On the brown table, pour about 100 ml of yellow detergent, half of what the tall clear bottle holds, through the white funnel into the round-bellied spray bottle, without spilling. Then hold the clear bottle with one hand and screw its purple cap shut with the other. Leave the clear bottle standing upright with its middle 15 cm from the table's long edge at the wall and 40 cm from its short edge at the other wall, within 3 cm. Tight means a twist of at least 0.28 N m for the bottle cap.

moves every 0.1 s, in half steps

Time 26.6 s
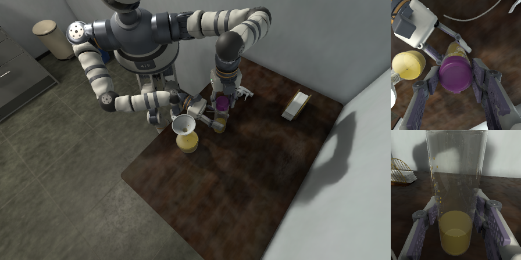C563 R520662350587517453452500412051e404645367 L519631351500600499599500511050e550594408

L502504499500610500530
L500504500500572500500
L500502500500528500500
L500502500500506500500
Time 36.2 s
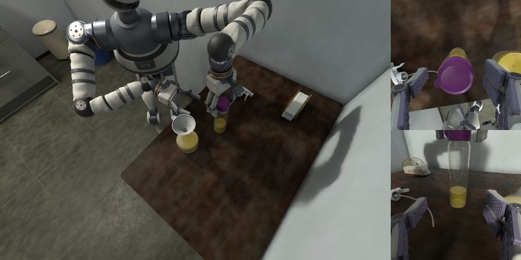C563 R490657367589517457456500410090e378647362 L519634351512599492423504437087e549587411

L498518501480484475500
L499518502481484472500
L498518501481484472500
L500520500479484473500
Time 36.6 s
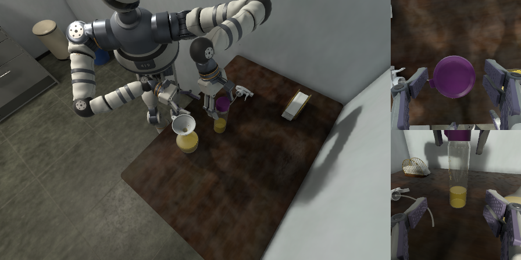C563 R490657367589517457456500410090e378647362 L518638351532593481432509427087e548586410

L502520499478484475500
L504522499477486478500
L503524497474488476500
L505526496474488476500
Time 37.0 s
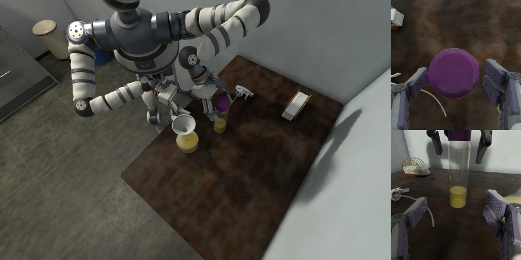C563 R490657367589517457456500410090e378647362 L519643351550581470441506419087e546585407

L505524496476486476500
L505524496477488478500
L506522498478490481500
L504516499483492486500
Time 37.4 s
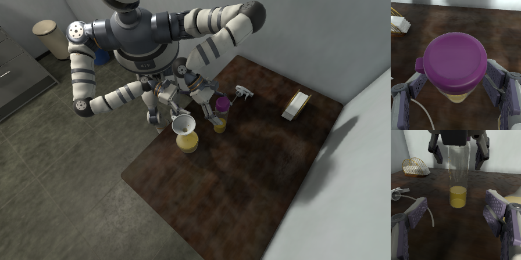C563 R490657367589518457456500410090e378647362 L520647350564567463449501414087e541585399

L502508499491496492500
L500504500497498497500
hold
hold
